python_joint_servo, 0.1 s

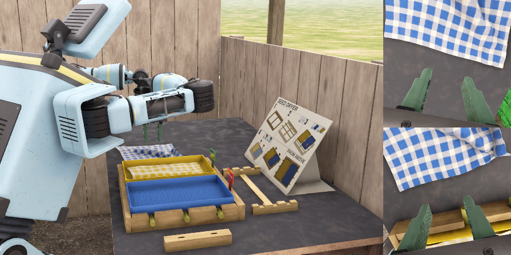R joints 126 30 -95 108 -85 87 -152, 464 -98 119, 1 -1 -100, 78 -63 1, 45. L joints 123 17 -95 66 -85 88 99, 622 114 117, 0 0 -100, -78 63 0, 42. Torso joints 378. Base. Camera -641 -1131 600, 76 58 -28, 61 -79 1
right.servo_j([2.196, 0.516, -1.657, 1.892, -1.491, 1.521, -2.659])
right.gripper.move(0.045)
left.servo_j([2.151, 0.303, -1.653, 1.146, -1.479, 1.542, 1.731])
left.gripper.move(0.042)
torso.move(0.378)
base.move(0.000, 0.000, 0.000)

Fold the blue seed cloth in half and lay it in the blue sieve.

right.servo_j([2.131, 0.472, -1.725, 1.803, -1.563, 1.442, -2.710])
left.servo_j([2.080, 0.290, -1.681, 1.174, -1.522, 1.468, 1.782])
